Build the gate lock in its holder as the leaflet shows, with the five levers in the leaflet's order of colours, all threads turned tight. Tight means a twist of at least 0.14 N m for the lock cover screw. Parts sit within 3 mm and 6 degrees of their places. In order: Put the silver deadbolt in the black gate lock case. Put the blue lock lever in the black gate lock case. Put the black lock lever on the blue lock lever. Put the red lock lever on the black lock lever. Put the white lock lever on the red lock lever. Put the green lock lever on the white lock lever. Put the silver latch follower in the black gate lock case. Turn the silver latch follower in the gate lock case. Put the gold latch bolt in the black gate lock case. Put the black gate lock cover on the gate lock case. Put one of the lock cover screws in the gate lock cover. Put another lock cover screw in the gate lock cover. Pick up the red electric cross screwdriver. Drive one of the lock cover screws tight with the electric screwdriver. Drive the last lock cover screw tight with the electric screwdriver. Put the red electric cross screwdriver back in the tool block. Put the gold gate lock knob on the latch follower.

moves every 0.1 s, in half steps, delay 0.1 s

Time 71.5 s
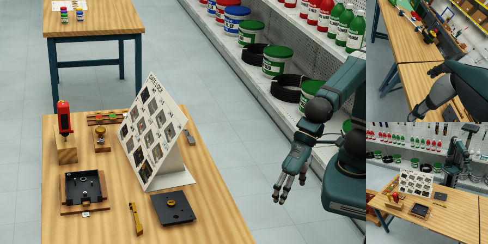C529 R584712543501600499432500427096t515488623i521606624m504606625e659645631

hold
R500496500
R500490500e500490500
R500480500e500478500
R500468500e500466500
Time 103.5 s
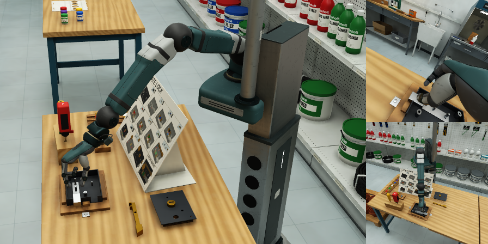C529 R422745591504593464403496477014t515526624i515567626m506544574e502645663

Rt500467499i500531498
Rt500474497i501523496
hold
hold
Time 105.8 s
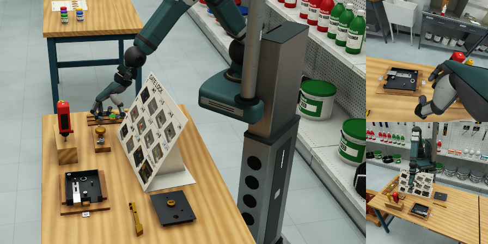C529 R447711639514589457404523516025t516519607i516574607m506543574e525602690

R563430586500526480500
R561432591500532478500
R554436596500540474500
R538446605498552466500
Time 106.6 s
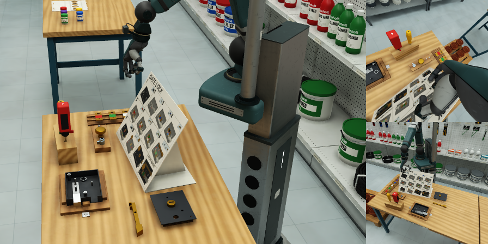C529 R463689680515581444455556569027t516518607i517576608m506543575e550590708

R479500613505584455500
R485504613507584456500
R490510609509580455500
R496532604511578454500
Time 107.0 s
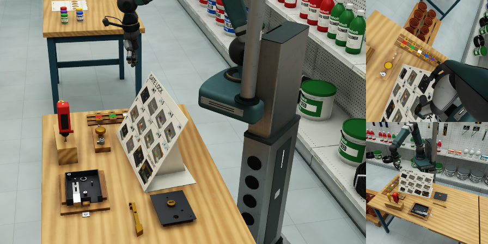C529 R459689704506580440521557579027t516518607i517576608m506543575e537593711

R500556598513574455500
R503580584513564460500
R506598571512554467500
R508608560512544471500
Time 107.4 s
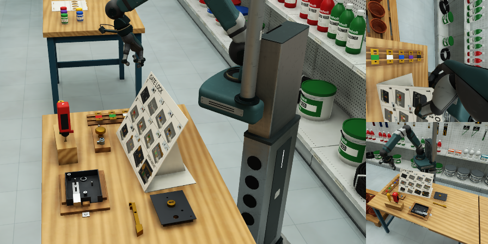C529 R459702725502584445572537559027t516518607i517576608m506543575e520602719

R509612553511538474500
R510612548511536476500
R511612547511534476500
R513606546509532476500
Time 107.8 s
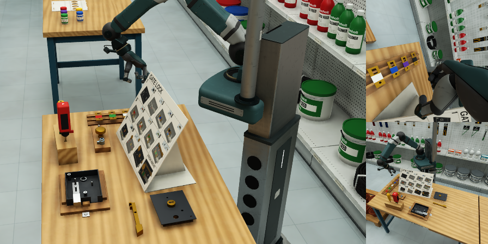C529 R462726737504587451591517537027t516518607i517576608m506543575e504617729

R514596542510528478500
R511570530508520483500
R506544519505512491500
R503520507503506497500
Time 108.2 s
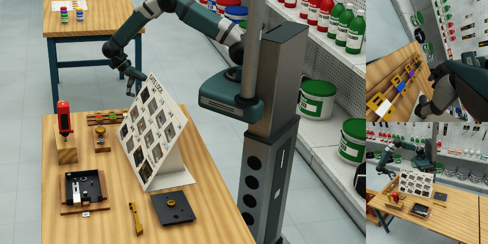C529 R464744746509589455598501520027t516518607i517576608m506543575e494634737

hold
hold
hold
hold
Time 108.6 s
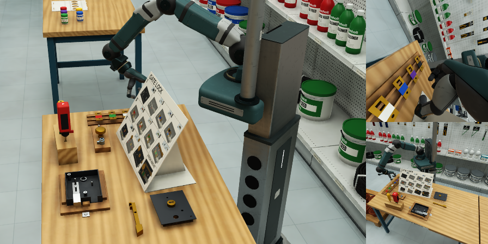C529 R465745746509589455598500519027t516518607i517576608m506543575e494636738

R498512501t500499500i500501500
R496530502
R495552504497500499500
R494564507497498499500
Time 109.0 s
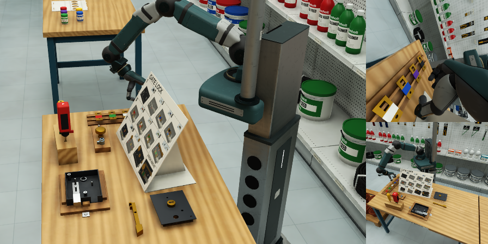C529 R464750746509589455598500519028t516517607i516577608m506543575e493639739

R496562506
R499550503
R500536500
R500524500
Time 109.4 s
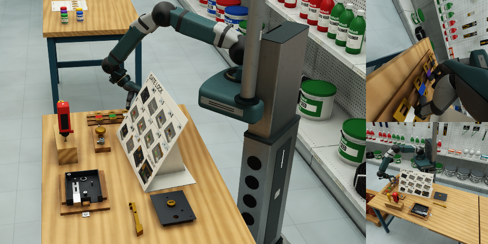C529 R464762747509588454598500519028t516517607i516577608m506543575e489649740

R500512500
hold
R500500500500500500500
hold
Rt500506500i500495500
hold
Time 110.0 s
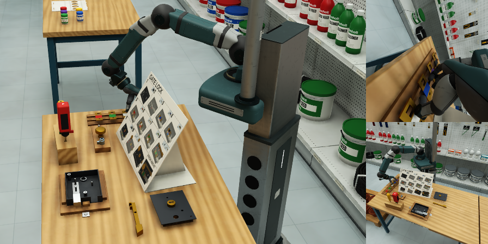C529 R463764747509588454598500519028t516517607i516577608m506543575e488652741

Ri500495500
Ri501495500
Rt501501500i501495500
Ri501495500
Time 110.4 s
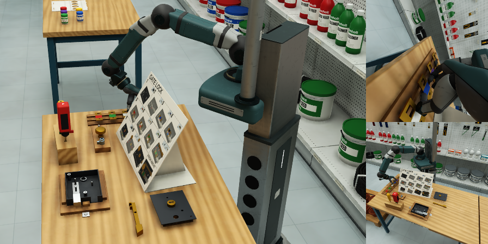C529 R463764747509588454598500519020t516523607i517571608m506543575e488652741

Rt500496500i500495500
Ri500495500
Ri500495500
Ri501495500
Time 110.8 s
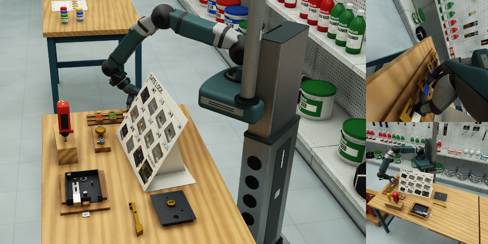C529 R463764747509588454598500519019t517521607i517565608m506543575e488652741

Ri501495500
Ri501495500
Ri500495500
Ri500499500
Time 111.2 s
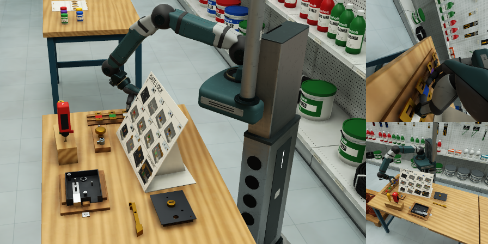C529 R463764747509588454598500519017t516519607i519559608m506543575e488652741

Rt500503499i500498499m500500499
Rt500504499i500498498m500500497
Rt500505499i500496498
Rm500500497
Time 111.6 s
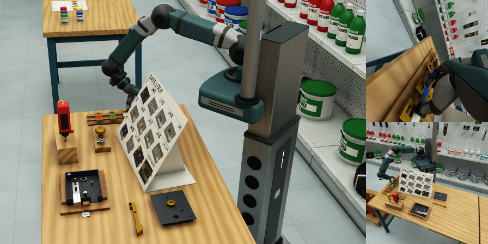C529 R463764747509588454598500519016t516520607i518559609m506543574e488652741

Rt500503499m500500497
Ri501494497m500500497
Rm500500497
R502500499m500500497
R500486500m500500497
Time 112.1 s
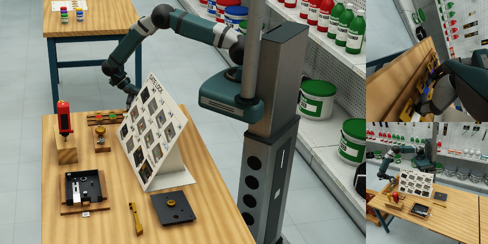C529 R463764747509588454598500519016t517521607i518560609m506544568e488652741

R498470501497498503500
R483456501491486515500m500501498
R468450503483472527500t500503499i500497499m500501498
R455456502477458538500t501505500i500497501m500500509
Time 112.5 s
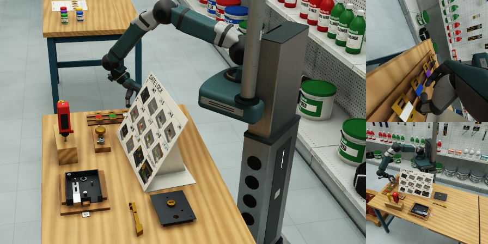C529 R461757747506587451596508526011t517524606i519555606m506544565e490646740

R446464501473446544500
R441470499476440545500t501505500i500497501
R439474500480436545500t500505500
R459484500487454531500t500505500
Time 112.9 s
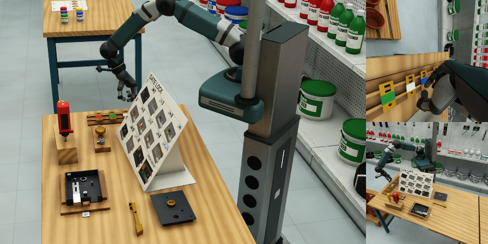C529 R449749747503578437571542556003t518529606i519552608m506543574e493638738

R483494501t500505500
Rt500505500
Rt500505500
Rt500498500i499511500
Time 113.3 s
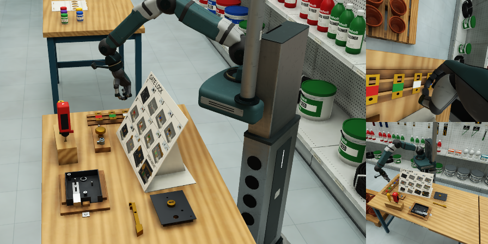C529 R445748746505576435558551563000t518535606i519551607m506543574e494635737

R506498499503510497500t499485500i497521500
R514498498509524490500t499483501i497521500
R527496497516542482500t499488501i498515500
R536494498524558475500t499494500
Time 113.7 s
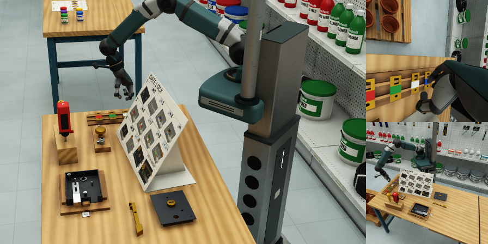C529 R447748746501578438568545558019t517523607i517570608m506544575e494635737

R542494497529566470500
R543494495532568469500
R541494493534566468500
R539494494535560470500
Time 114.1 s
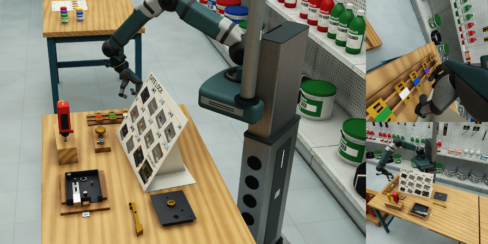C529 R456747747493591459595518525025t516519607i516575608m506544575e495632736

R529496496527544476500
R519498498517528484500
R508500499509514492500
hold
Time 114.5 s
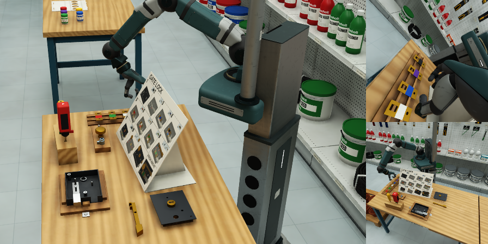C529 R461746747498597477600501498025t516519607i516575608m506544575e495632735

R500500500
hold
R501502502t500499500i500501500
R501514502
R501528502
R501550502
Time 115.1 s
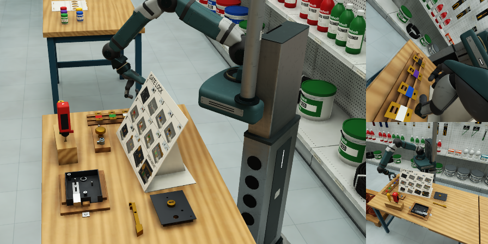C529 R462747747499597478600501497026t516519607i516575608m506544575e494633735

R503564501
R501562502500500500500
R501550502
R501536502
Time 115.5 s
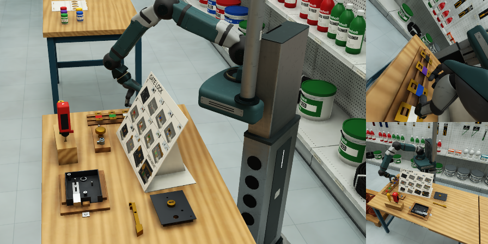C529 R462759747499597477600500497026t516518607i516576608m506544575e491642737

R500524500
R500514500
R500504500
hold
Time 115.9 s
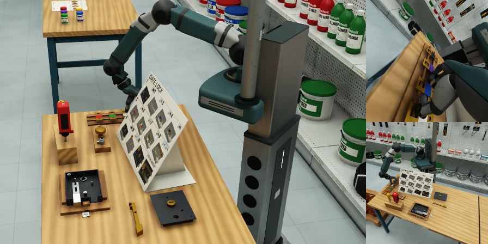C529 R462765747499597477600501497026t516519606i516576608m506544575e489646737

hold
Rt501505500i501495500
hold
Ri500495500
Ri500495500
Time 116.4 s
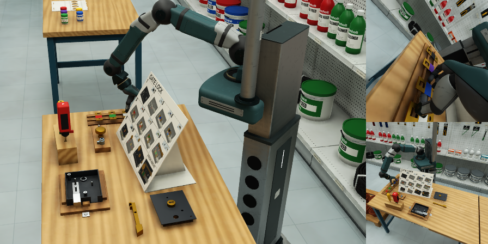C529 R462765747498597477600501497022t516521606i517572608m506544575e489646737

Ri500495500
Rt500496500i501495500
Ri501495500
Ri501495500
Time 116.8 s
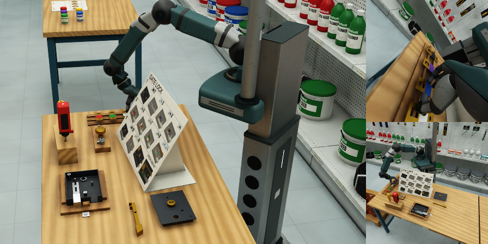C529 R462765747498597477600501497017t516523606i517567608m506544575e489646737

Ri500495500
Rt500498501i500495500
Ri500499500
Rt500501500i500499499m500500499
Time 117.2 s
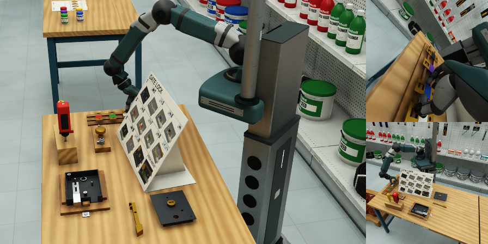C529 R462765747499597477600501497018t516519606i518562608m506544575e489646737

Rt500503499i500498498m500500497
Rt500504499i500496498
Ri501496499m500500497
Rm500500497
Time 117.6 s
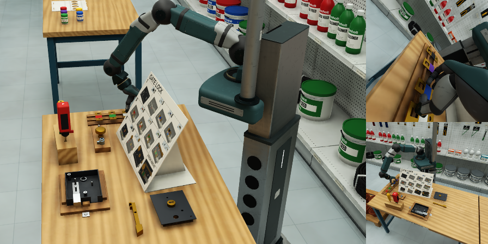C529 R462765747499597477600501497017t516521606i518561608m506544572e489646737

Rt500502500m500500497
Rm500500497
Rm500500497
R502500499
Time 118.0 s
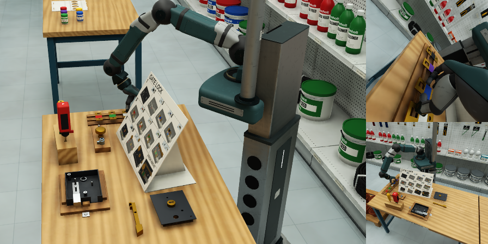C529 R462765747499597477600501497016t517522606i518562608m506544569e489646737

R502498499m500500497
R500494500
R501490502
R501488502t499501499m500501499
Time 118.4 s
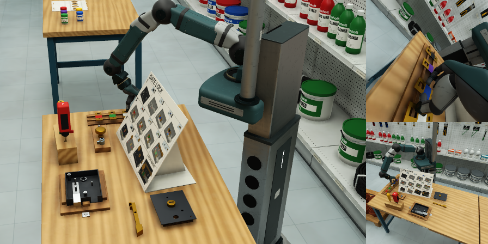C529 R462764747499597477600501497016t517522607i518561608m506544565e489645737

R500490500t499500499i500497498m500500501
R500492500m500500502
hold
Rm500500502
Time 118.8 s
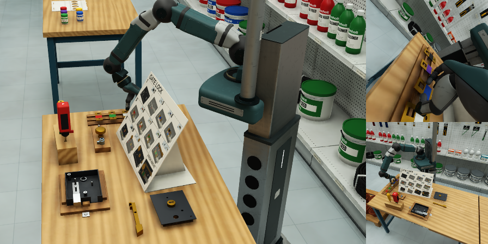C529 R462762747499597477600501497016t517521607i518561608m506544566e490644737

hold
hold
R498484501498498501500
R494466501496492506500
R474458500487474521500
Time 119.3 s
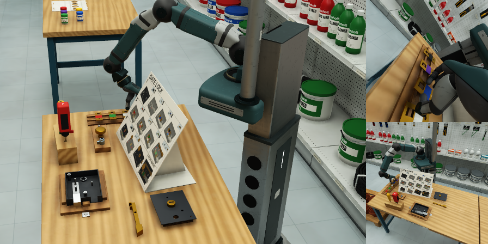C529 R462761747499597477600501498016t517521607i518561608m506544568e490643737

R452460501476452534500
R439462500472436542500
R433466500474428546500
R432472499478424546500
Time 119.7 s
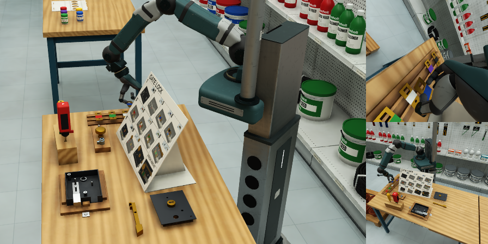C529 R453752747488591461594524526016t517521607i518561608m506544568e494635736

R432478499484420544500
R429486498487418540500
R429492496493416540500t500502499
R429496491497416538500t500503499i501496499m500500499
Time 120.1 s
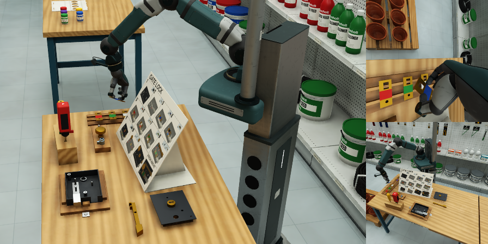C529 R438747745490580441553554565016t516521607i518561608m506544568e495631734

R428498489503414538500i501495498m500500498
R427500488507412536500
R426500486512412534500m500501498
R427502481516412532500
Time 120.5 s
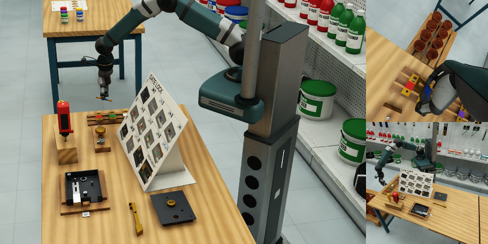C529 R423746743507580441489560579016t517522607i518561608m506544566e494633732

R427504477520412533500
R427510477527412532500
R428516474530412530500
R429528472535414531500
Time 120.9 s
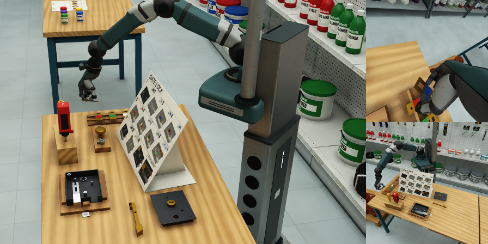C529 R408748740520591463430540559016t517522607i518561608m506545565e490637729

R430536469539416531500
R432542468543418529500
R438546466544424527500
R453546472535444522500
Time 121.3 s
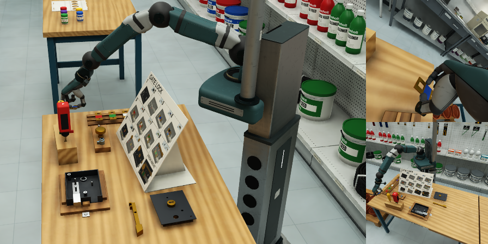C529 R393755736511599502401511511016t517522607i518561608m506545565e486646724

R471540482524464516500
R487532490512482508500
R496522495t499502499i501495498
R501512497t499501499i501496499m500499501
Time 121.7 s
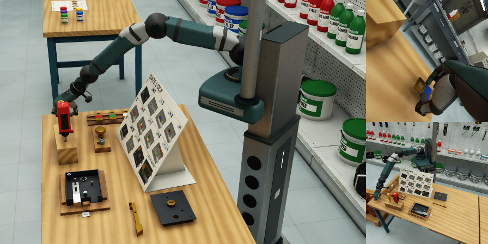C529 R385763733497597522402501482016t517522607i518561608m506545565e483655721

Rm500499502
R500500500i500496498
Rm500500502
R500502500
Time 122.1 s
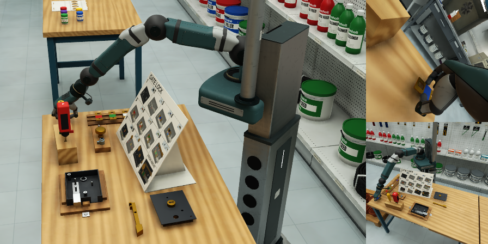C529 R385764732496597522402501482016t517522607i518561609m506544566e483657721

R500510500
R500518500
R500520500
R500516500
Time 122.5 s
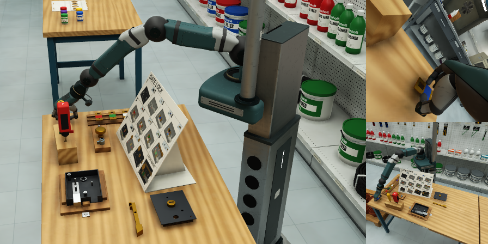C529 R385766732497597522402501482016t516522607i518561609m506544568e482658721

hold
hold
hold
R501502502491512499500
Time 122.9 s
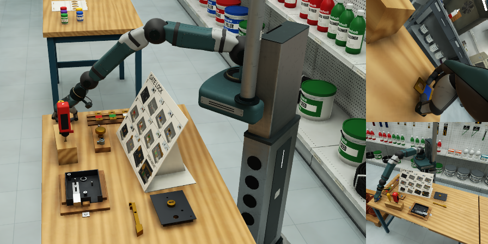C529 R385768732496597522402500482016t516521607i518561608m506544568e482660721

R502502504482524499500
R502500504472538501500
R502500504464550502500
R502500504460554504500
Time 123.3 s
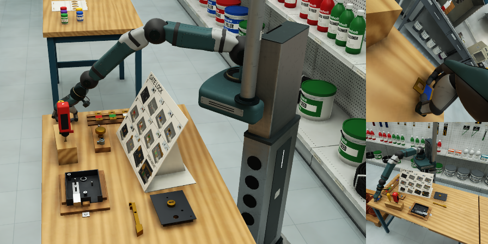C529 R385769732499599511400499499016t516521607i518561608m506544568e482660722

R502502506460554508500
R502502506460554513500
R504502505461552516500
R503502503468542516500
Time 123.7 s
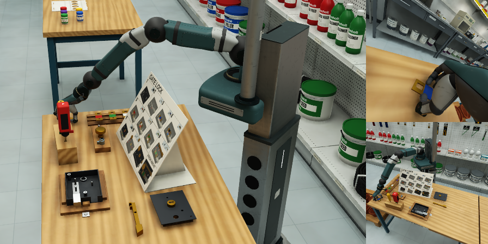C529 R385769732492598483408499538016t516522607i518561608m506544568e482659724

R503500501477530512500
R501500502488514507500
R501500502497504503500
hold
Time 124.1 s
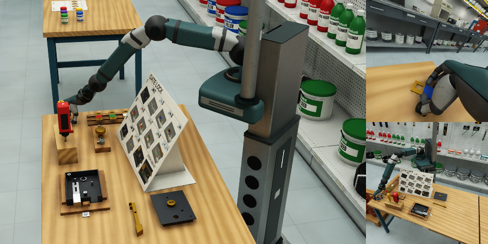C529 R385768732478592469419500558016t516522607i518561608m506544568e483658724

R500500500
Ri501497499
Rt500501500i500499500
Rt500499500i500501500
